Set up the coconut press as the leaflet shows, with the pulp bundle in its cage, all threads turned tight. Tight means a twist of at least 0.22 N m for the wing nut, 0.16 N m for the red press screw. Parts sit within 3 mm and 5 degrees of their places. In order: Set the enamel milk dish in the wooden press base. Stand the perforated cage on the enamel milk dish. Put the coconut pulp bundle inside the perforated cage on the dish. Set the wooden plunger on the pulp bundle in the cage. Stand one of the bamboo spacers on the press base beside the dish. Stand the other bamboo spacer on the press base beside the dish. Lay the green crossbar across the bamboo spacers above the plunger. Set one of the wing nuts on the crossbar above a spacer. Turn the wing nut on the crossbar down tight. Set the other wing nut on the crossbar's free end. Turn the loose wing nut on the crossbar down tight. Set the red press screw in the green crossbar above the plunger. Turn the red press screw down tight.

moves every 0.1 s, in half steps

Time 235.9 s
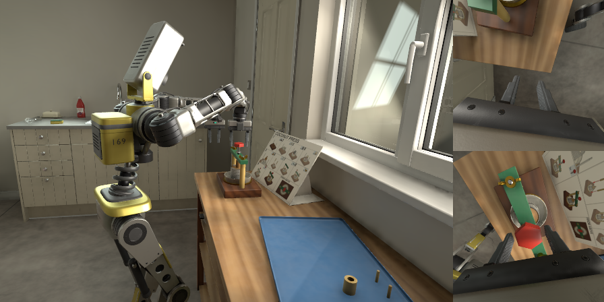C514 R518579601500600500600499508064e503514531 L485586653500600500401500487037e413530642

R502500499500438500500
R500500500498412501500e504510499
R500500500500394500500
R498500501500386500500e504508499
R500500500500386500500
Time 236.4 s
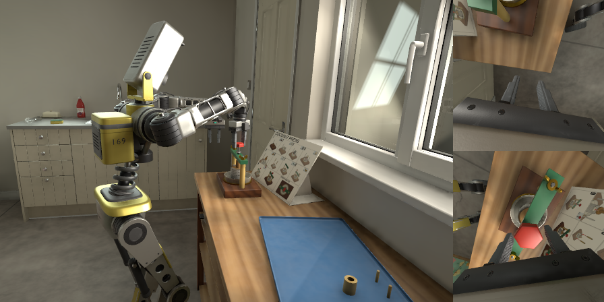C514 R518579601500600500556500583064e505517531 L485586653500600500401500487037e414530642

R500500500500384500500
R502500499500384500500e506508498
R502500499500384500500
R500500500500384500500
R500502500500384500500e503506500
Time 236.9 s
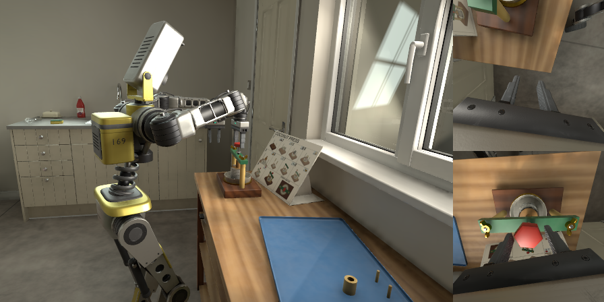C514 R518579601500600500453500589064e507520530 L485586653500600500401500487037e413530642

R500502500500386500500
R498498501500386500500
R500500500500384500500
R502500499500384500500e503504500
R500500500500384500500
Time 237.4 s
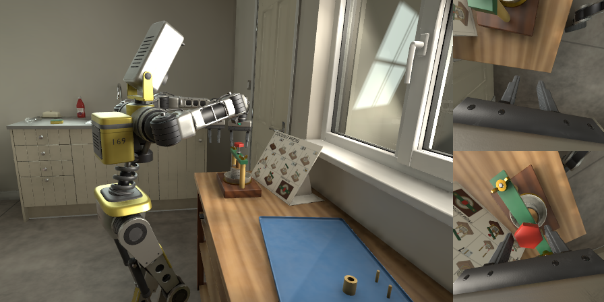C514 R518579601500600500400500502064e508522530 L485586653500600500401500487037e413530642

R498498501500384500500
R500502500500386500500e501506502
R502502499500386500500
R500500500500384500500
R500500500500384500500
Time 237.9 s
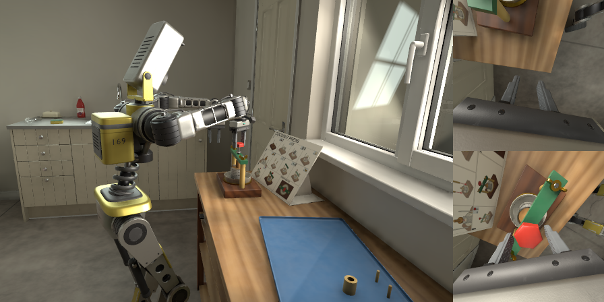C514 R518579601500600500442500419064e508524530 L485586653500600500401500487037e413530642

R500500500500384500500e500502500
R500500500500384500500
R498498501500388500500
R500500500500406500500
R500500500500430500500e500500500
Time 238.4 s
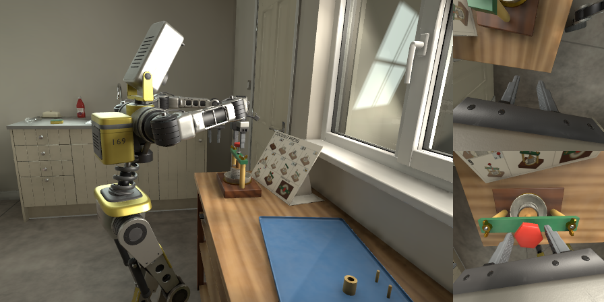C514 R518579601500600500538500407064e508526530 L485586653500600500401500487037e413530642

R500500500500462500500
R500500500500486500500
hold
hold
R500500500500502500460
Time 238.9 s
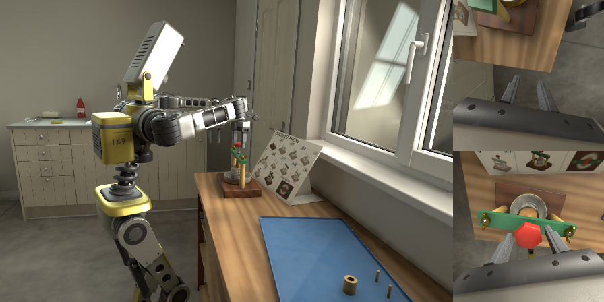C514 R518579601500600500553500415063e508526530 L485586653500600500401500487037e414530642

R500500500500500500460
R500500500500500500460
R500500500500500500490
R500500500500506500490
R500500500500532500490
